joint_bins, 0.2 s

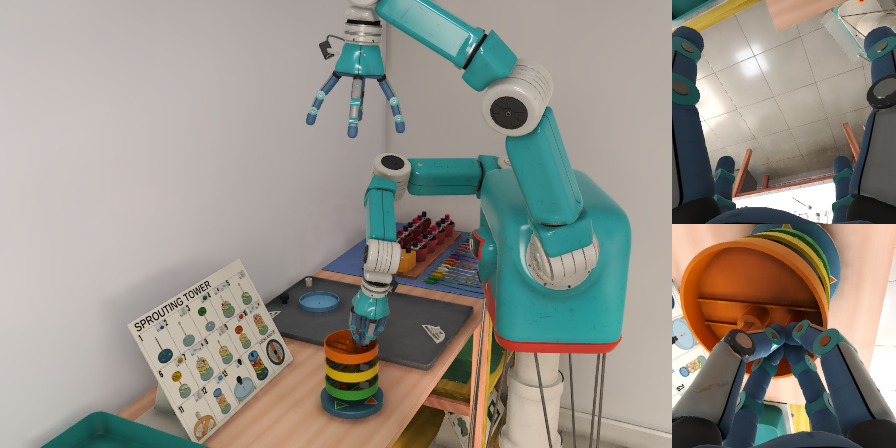R joints 100 10 -94 86 87 -76 -8, 399 52 176, 20 -11 -97, -24 96 -16, 0, tips 0 -6 124, 7 0 124, 0 7 124, -7 0 125. L joints 161 52 -145 49 -29 116 -82, 395 334 716, 9 0 -100, 0 -100 0, 126, tips 0 73 123, 73 0 123, 0 -73 123, -73 0 123. Torso joints 523. Base. Camera 327 1466 916, 9 -95 -31, -100 -8 -2

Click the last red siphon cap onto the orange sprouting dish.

127 128 127 128 127 129 128 0 128 128 128 128 128 128 128 128 128 128 128 128 128 128 128 128 128 128 128 255 128 128 128 128 128 128 128 128 128 128 128 128 128 128 128 128
